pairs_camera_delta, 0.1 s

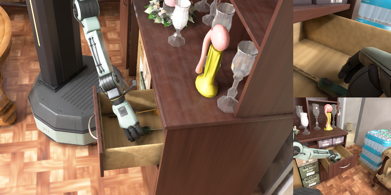R -37 142 1645, 33 55 77, 24 73 -63, 43, tips 20 25 148, 27 87 150, 6 87 150, -16 98 145. Camera 1360, 7 -66 -75

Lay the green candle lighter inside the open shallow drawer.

position x=-8 y=-18 z=-23 rotation rx=-0.6 ry=-1.1 rz=-0.1 grip=-1 thumb thumb_x=+0 thumb_y=+1 thumb_z=+0 index index_x=+0 index_y=-1 index_z=+0 middle middle_x=+0 middle_y=+0 middle_z=+0 ring ring_x=+0 ring_y=-8 ring_z=+0
